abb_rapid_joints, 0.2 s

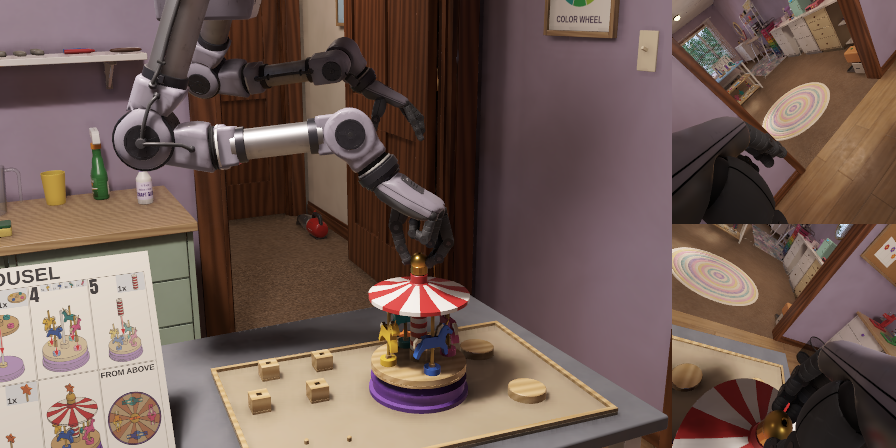R joints -28 -2 124 -9 -59 12, 318 -284 232, 0 0 -100, 98 -20 0, 21, tips 14 27 124, 22 64 125, 5 63 125, -12 42 56, -28 40 51. L joints -29 31 131 12 -59 25, 359 351 311, 7 0 -100, -100 -2 -7, 96, tips 15 12 123, 26 -105 124, 5 -106 125, -16 -106 122, -40 -102 103. Torso joints 736. Base. Camera 140 -1402 612, 4 96 -28, 100 -5 -2
T_ROB_R: MoveAbsJ [-28.2,-2.1,123.6,-9.0,-58.9,12.3], vmax, fine, tool0;
T_ROB_R: g_MoveTo 20.8;
T_ROB_R: Set_thumb [14.0,27.4,123.8];
T_ROB_R: Set_index [22.0,63.9,124.9];
T_ROB_R: Set_middle [5.0,62.5,124.6];
T_ROB_R: Set_ring [-11.7,42.5,56.0];
T_ROB_R: Set_little [-27.7,39.9,50.5];
T_ROB_L: MoveAbsJ [-28.5,31.2,131.2,11.5,-59.4,24.5], vmax, fine, tool0;
T_ROB_L: g_MoveTo 96.0;
T_ROB_L: Set_thumb [15.0,12.0,123.1];
T_ROB_L: Set_index [25.9,-105.4,124.4];
T_ROB_L: Set_middle [5.0,-106.2,125.3];
T_ROB_L: Set_ring [-16.1,-106.3,121.7];
T_ROB_L: Set_little [-39.7,-102.0,103.2];
Set_torso [736.0];
Set_base [0.0,0.0,0.0];

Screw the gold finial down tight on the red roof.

T_ROB_R: MoveAbsJ [-28.1,-2.4,123.3,-9.1,-58.8,11.8], vmax, fine, tool0;
T_ROB_R: g_MoveTo 6.2;
T_ROB_R: Set_thumb [16.8,40.9,120.2];
T_ROB_R: Set_index [21.5,57.9,123.3];
T_ROB_R: Set_middle [5.0,57.8,123.0];
T_ROB_R: Set_ring [-11.6,42.5,55.9];
T_ROB_R: Set_little [-27.5,40.0,50.5];
T_ROB_L: MoveAbsJ [-28.5,31.3,131.2,11.6,-59.4,24.6], vmax, fine, tool0;
